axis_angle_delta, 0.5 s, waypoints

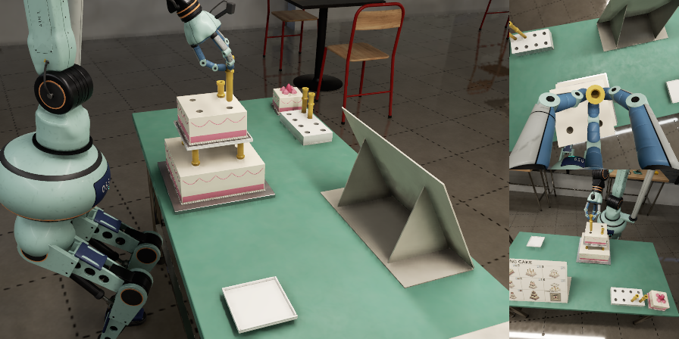R 416 -45 370, 53 6 -85, -30 -92 -25, 12, tips 0 -16 145, 15 8 146, -8 3 142. Base. Camera 510 -1309 779, -1 87 -50, 100 2 1

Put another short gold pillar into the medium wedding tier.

position: -0.2 0.1 -2.6; rotation: -0.60 -0.80 0.00 2.0; gripper: 0.0; thumb: 0.1 0.9 -0.4; index: -0.9 -1.0 -0.5; middle: 0.1 -0.1 -0.1
base: 0.0 0.0 0.0
